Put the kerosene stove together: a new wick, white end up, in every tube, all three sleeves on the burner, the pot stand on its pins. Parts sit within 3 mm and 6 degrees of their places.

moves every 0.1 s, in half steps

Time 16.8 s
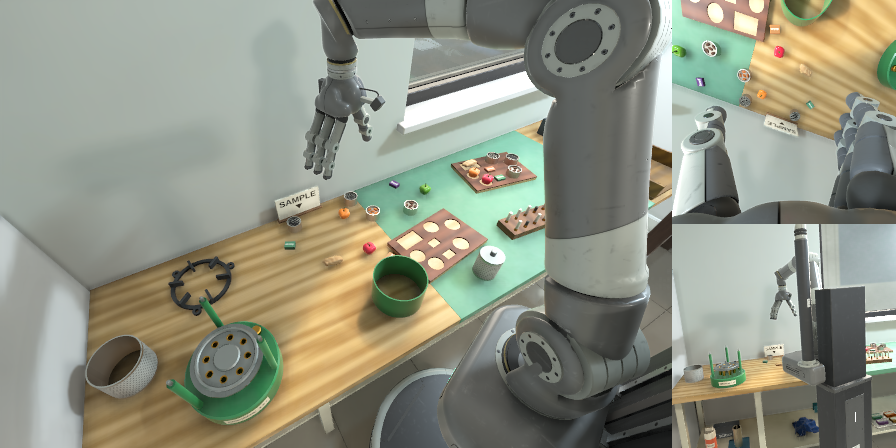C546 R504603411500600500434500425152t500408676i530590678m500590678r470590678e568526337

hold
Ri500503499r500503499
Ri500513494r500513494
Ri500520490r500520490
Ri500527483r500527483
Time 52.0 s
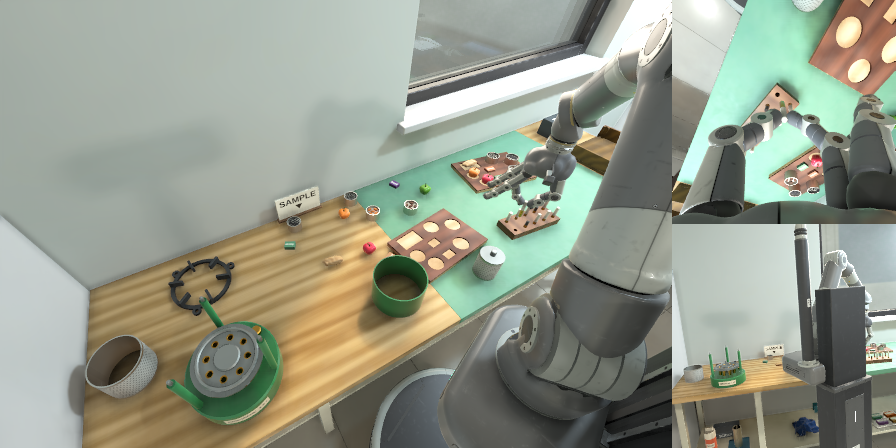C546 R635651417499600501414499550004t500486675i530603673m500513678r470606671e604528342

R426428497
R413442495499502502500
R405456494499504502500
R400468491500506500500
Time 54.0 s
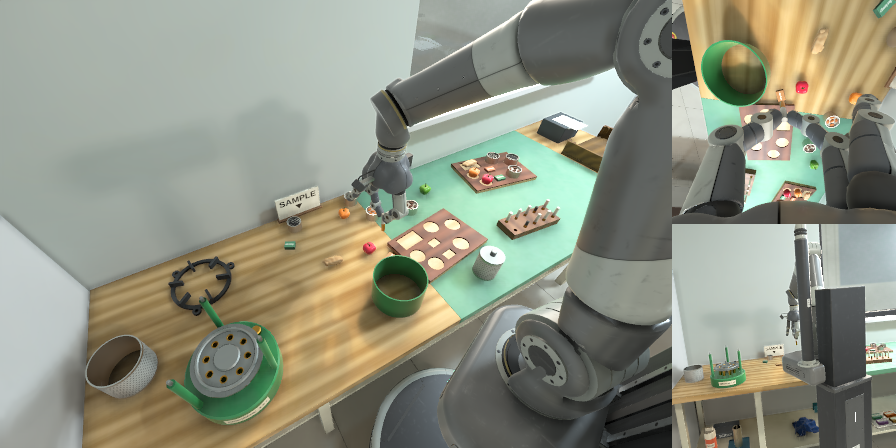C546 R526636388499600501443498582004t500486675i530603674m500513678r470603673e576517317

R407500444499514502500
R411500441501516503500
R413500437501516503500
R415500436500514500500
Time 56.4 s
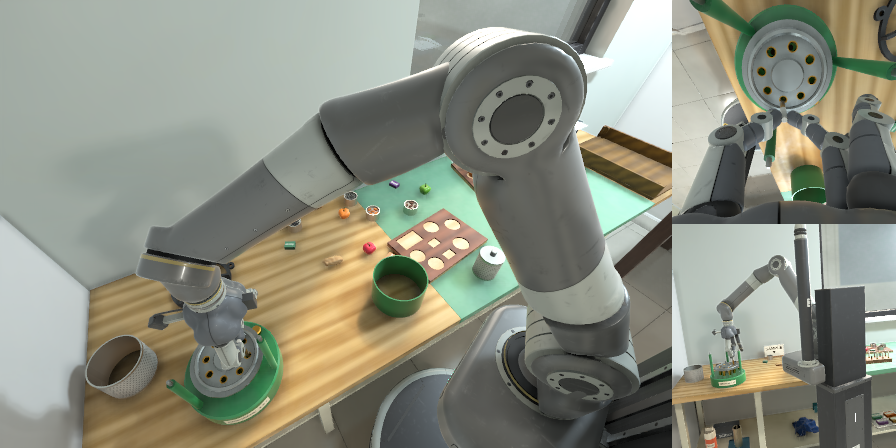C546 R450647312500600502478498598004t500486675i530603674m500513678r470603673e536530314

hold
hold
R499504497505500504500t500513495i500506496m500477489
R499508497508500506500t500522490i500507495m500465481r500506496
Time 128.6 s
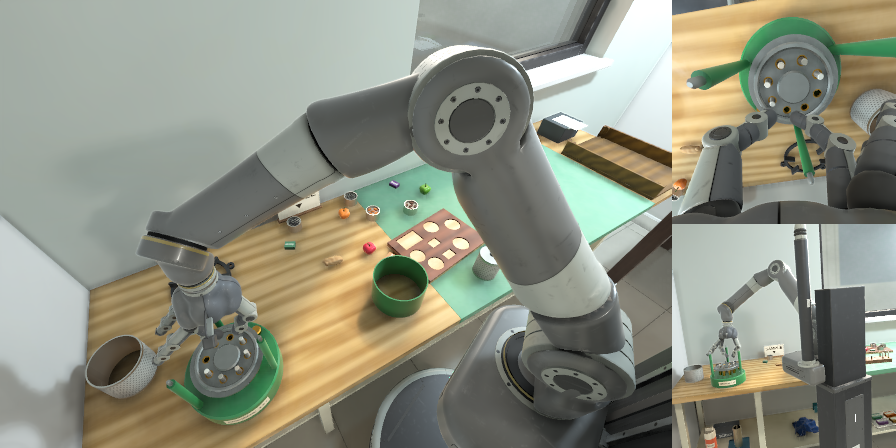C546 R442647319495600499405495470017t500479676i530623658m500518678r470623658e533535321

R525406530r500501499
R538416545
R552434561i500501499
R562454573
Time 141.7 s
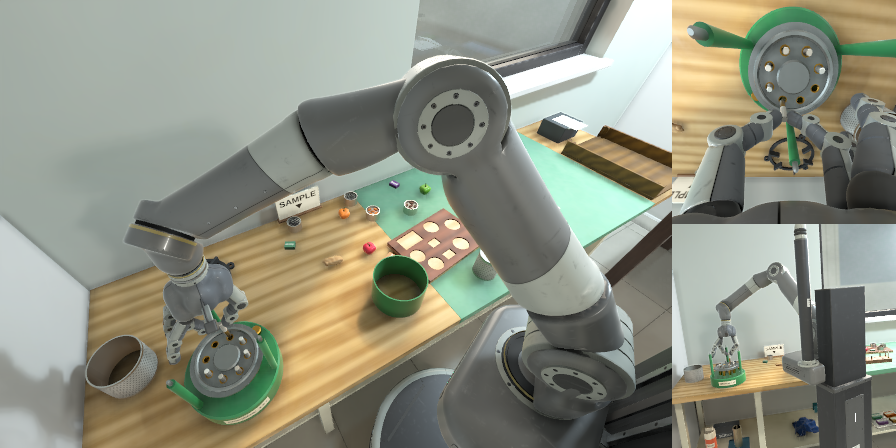C546 R438648322496600499412496452003t500486675i530596676m500513677r470596676e530537323

R501510498497500505500i500501500m500461476r500501500
R500512500t500525487i500499500r500499500
R499514502i500498501r500498501
R499516502
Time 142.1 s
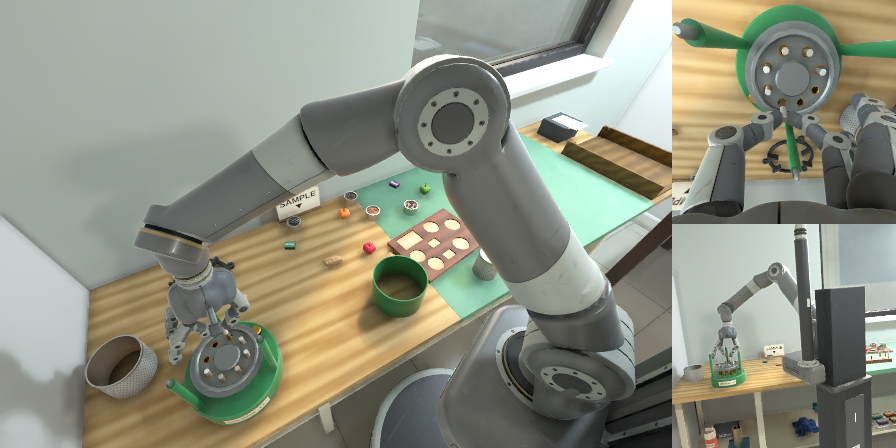C546 R438651321494600498412494452002t500487675i530595676m500512677r470595676e530538324

R502522501
R502528501
R500530500
R500532500
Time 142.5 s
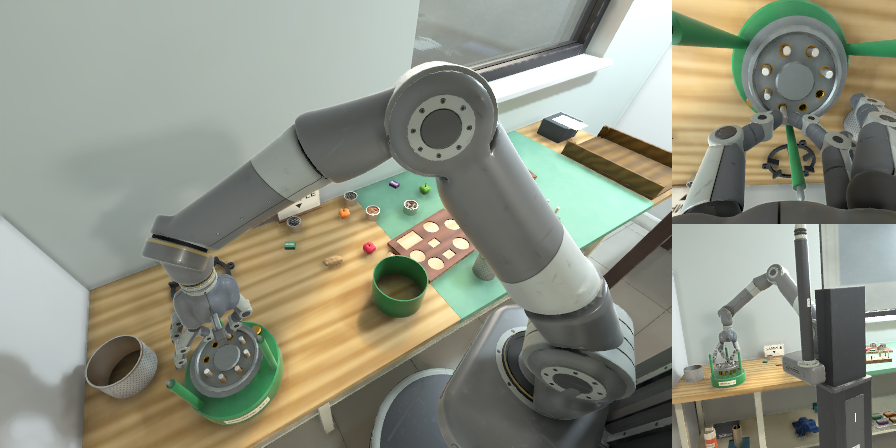C546 R438657322494600498412494452002t500487675i530595676m500512677r470595676e528539325

R500528500
R501518498
R500508500502500501500
hold
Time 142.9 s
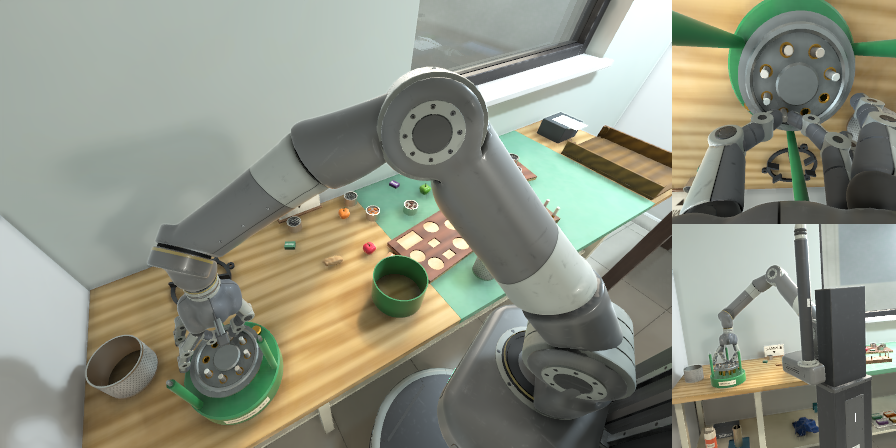C546 R438660322494600498412494452002t500487675i530595676m500512677r470595676e527541325

hold
hold
R500498500t500513494m500479490
R500496500t500499500m500499500
R500494500t500498500m500501500
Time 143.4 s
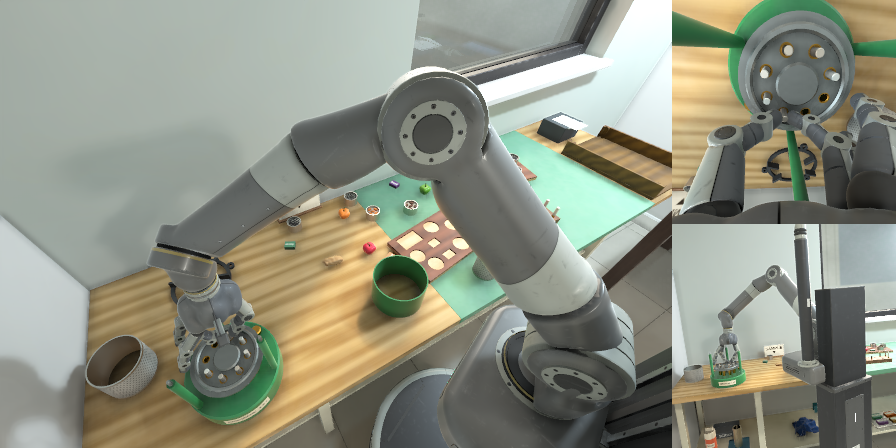C546 R438660322494600498412494452005t500485675i530595676m500514678r470595676e527541325

R500492500t500498500m500502500
R500486500t500497499m500503499
R498478499
R492478494t500498500
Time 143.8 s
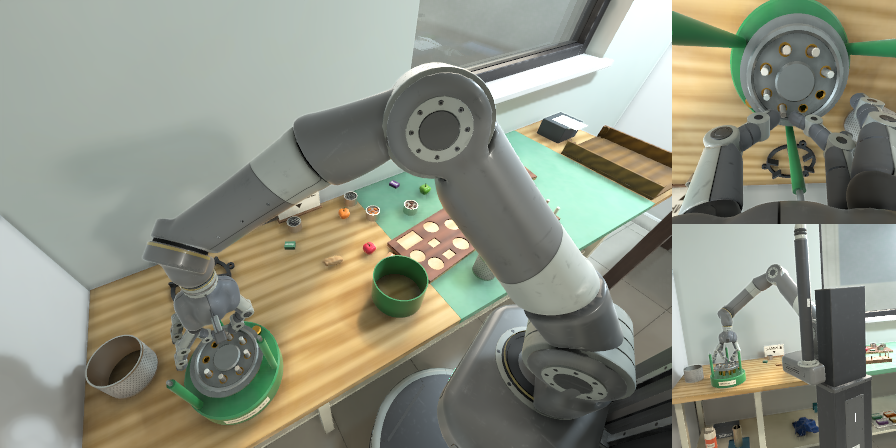C546 R437656322494600498412494452011t500482674i530595676m500517677r470595676e528540325

R485482490t500498501i500514492m500502501r500514492
R479492488t500498501i500517491r500517491
R480502490t500498501i500517490r500517490
R489514495t500498501i500514490m500501500r500514490
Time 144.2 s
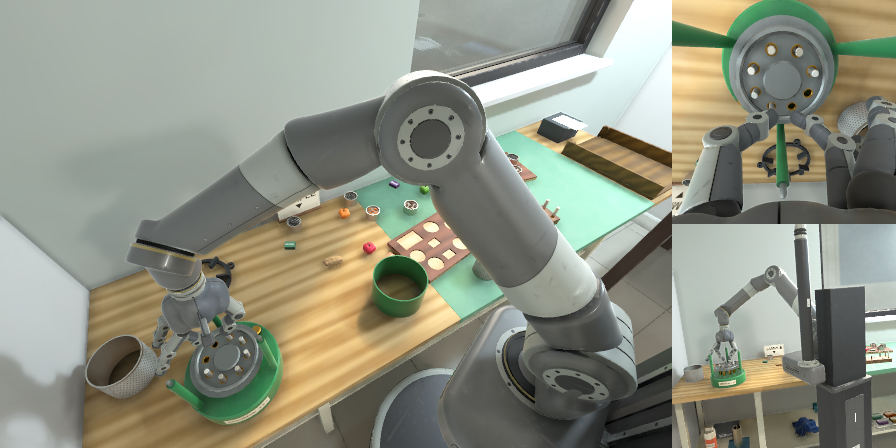C546 R433655319495600498412494452016t500479676i530612667m500518678r470612667e526541324

R496520498i500513490r500513490
R498518499i500509493r500509493
hold
hold
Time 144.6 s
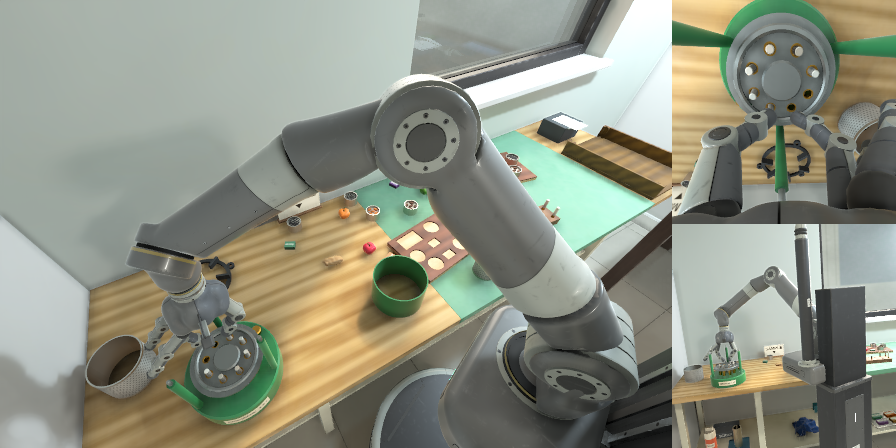C546 R433656319495600499412495452017t500478676i530623659m500519678r470623659e524542323

R500494500t500501500
R500472500
R507438508
R518414518i500501499r500501499
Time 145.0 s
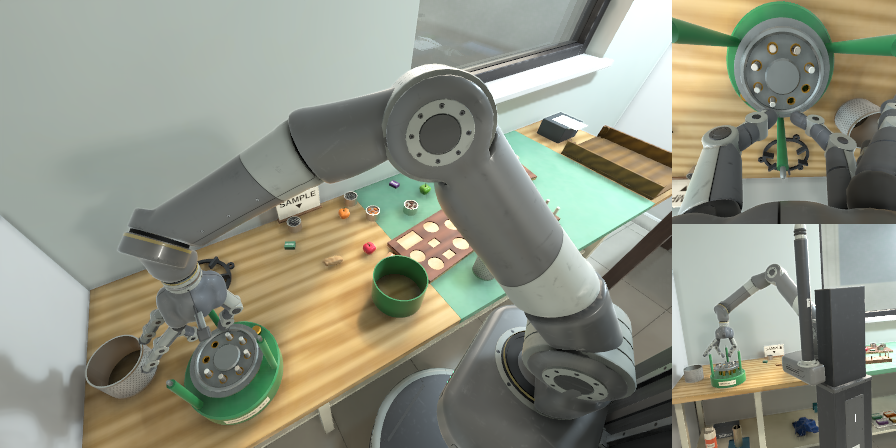C546 R434647320494600499412494452017t500479676i530623658m500519678r470623658e527539323

R534412535i500502499r500502499
R549426551
R564448565
R571466573
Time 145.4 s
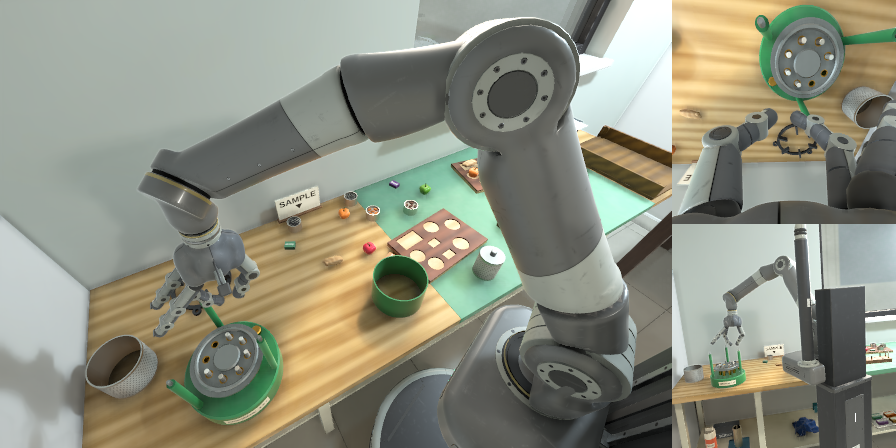C546 R446633332494600498412494452017t500479676i530625657m500519678r470625657e540530323

R577484575499502497500e558476513
R579494574
R581498575501502498500
R583498572501504498500
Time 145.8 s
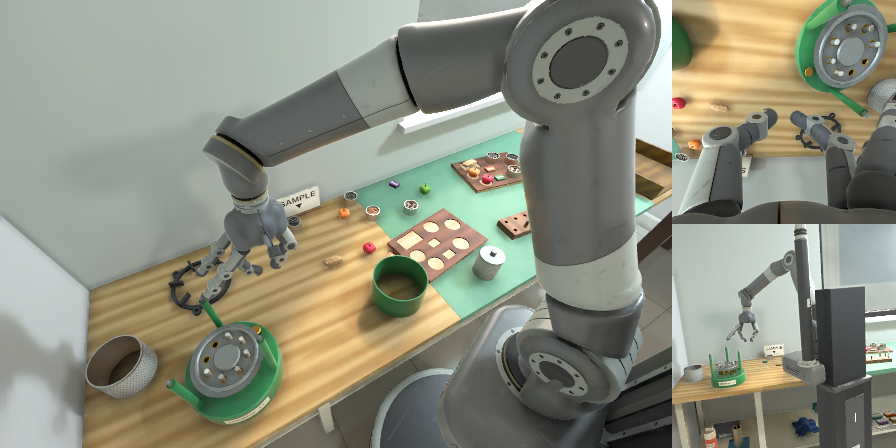C546 R463631348494600498412494454017t500479676i530625657m500519678r470625657e553525324

R582500569
R584502570499504497500
R585502568499504497500
R586500566501504498500
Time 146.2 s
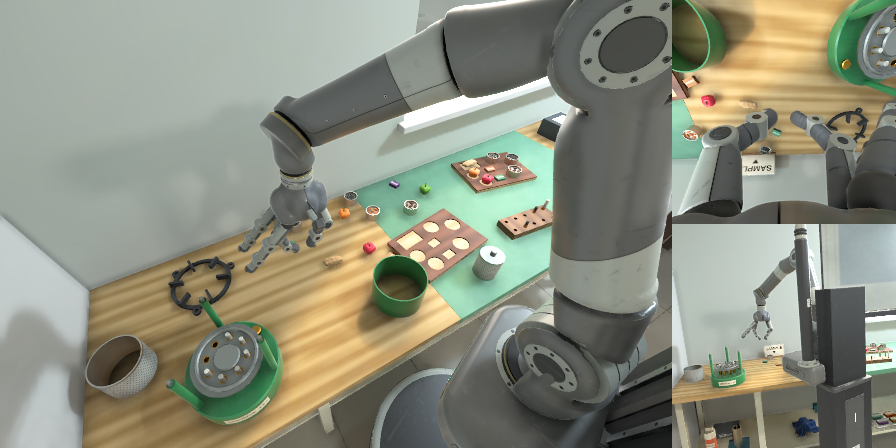C546 R482632364495600498410494456017t500479676i530625657m500519678r470625657e563521323

R586498565501506498500
R587500563501506498500
R590500562501504498500
R591500560499504497500
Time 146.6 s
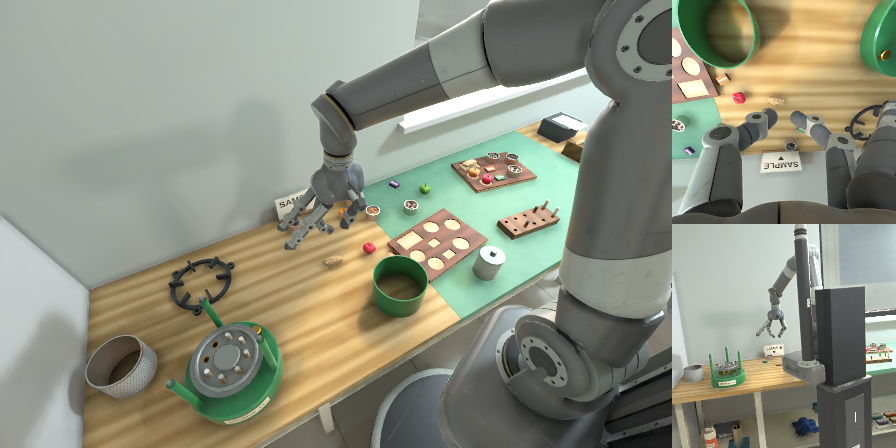C546 R501631377495600499409495459017t500479676i530625657m500519678r470625657e571519320

R592500558499506497500
R593500556501506498500
R593500555502506496500
R594500553
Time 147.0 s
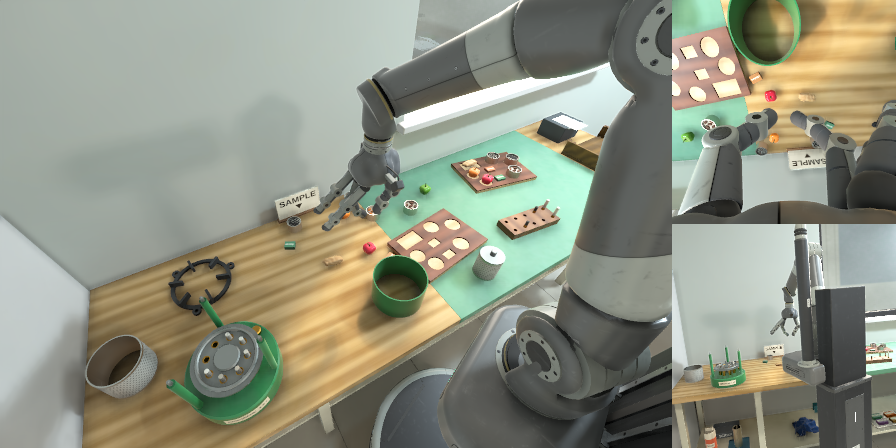C546 R522631390496600499407496463017t500479676i530625657m500519678r470625657e576518319

R595500551499504497500
R596500549501506498500
R597500548501506498500
R598500546501504498500
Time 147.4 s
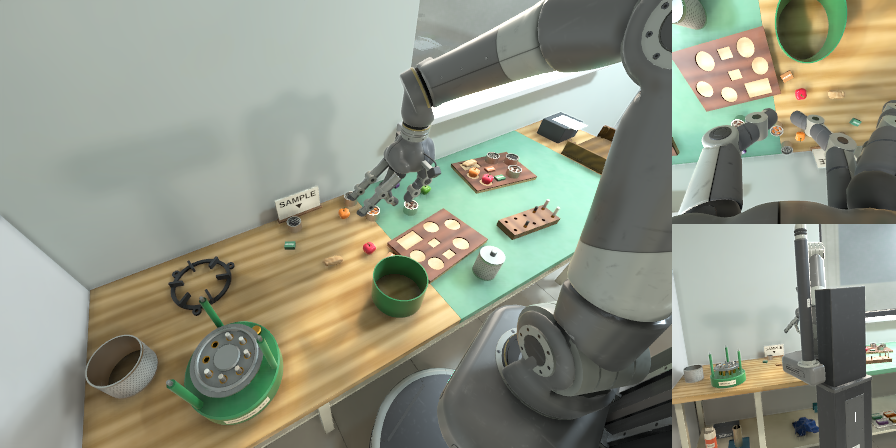C546 R543631400496600499406496466017t500479676i530625657m500519678r470625657e580518320

R598500546501504498500
R601500545501506498500
R601500540501506498500
R601500539499506497500
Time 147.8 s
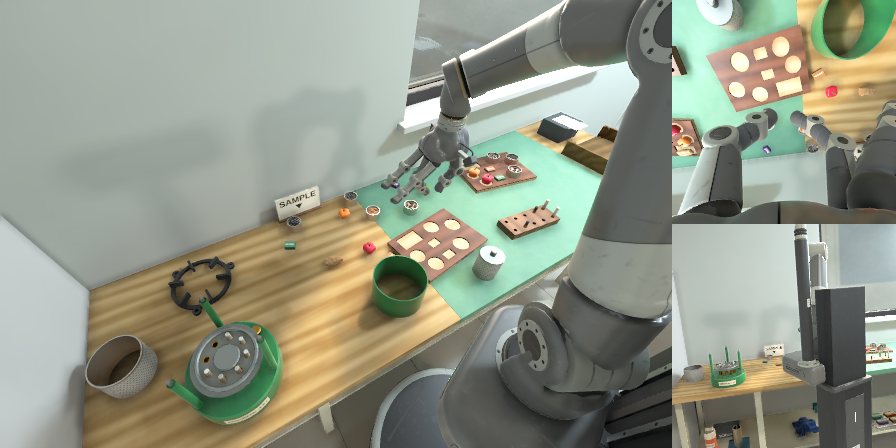C546 R566632410497600499405497470017t500479676i530625657m500519678r470625657e584518323

R602500537
R602500537501504498500
R602500532502506496500
R603500530502506496500e529508523
